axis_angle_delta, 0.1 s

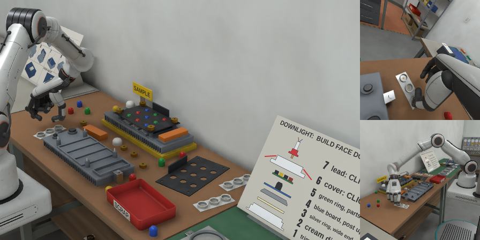R 499 442 37, -2 1 -100, -60 80 2, 20, tips 24 37 155, 24 96 156, 9 62 106, -14 57 94, -30 55 85. Base. Camera -459 -1275 909, 64 65 -41, 72 -69 1

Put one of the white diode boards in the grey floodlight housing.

position: 0.0 0.0 -0.8; rotation: 0.59 -0.22 0.78 0.4; gripper: 2.1; thumb: 0.0 0.0 0.0; index: 0.0 0.0 0.0; middle: 0.0 0.0 0.0; ring: 0.0 0.0 0.0; little: 0.0 0.0 0.0
base: 0.0 0.0 0.0
